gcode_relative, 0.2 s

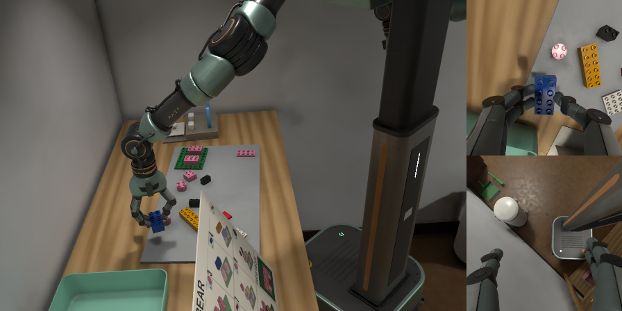R 45 -256 204, -34 -6 -94, -7 100 -3, 126, tips 0 -75 146, 12 74 147, -12 74 147. L 174 708 95, 0 0 -100, -42 -91 0, 25, tips 0 22 144, 12 -20 146, -12 -20 146. Base. Camera -647 1112 839, 65 -54 -54, -67 -74 -7

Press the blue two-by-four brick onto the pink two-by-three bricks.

T2 G91 G1 X3.8 Y-3.8 Z1.4 A0.0 B0.0 C-0.3 S10.8
